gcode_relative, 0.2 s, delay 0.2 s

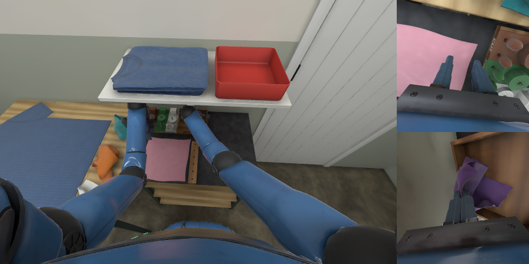R 757 72 91, 72 0 -70, -70 0 -72, 5. L 589 296 72, 0 0 -100, 100 0 0, 38. Head 3 54. Camera 103 4 794, 58 3 -81, 5 -100 0

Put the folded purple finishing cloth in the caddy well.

T1 G91 G1 X-7.5 Y0.7 Z-7.4 A0.4 B1.5 C0.0 S4.4
T2 G91 G1 X0.0 Y0.0 Z0.0 A0.0 B0.0 C0.0 S38.5
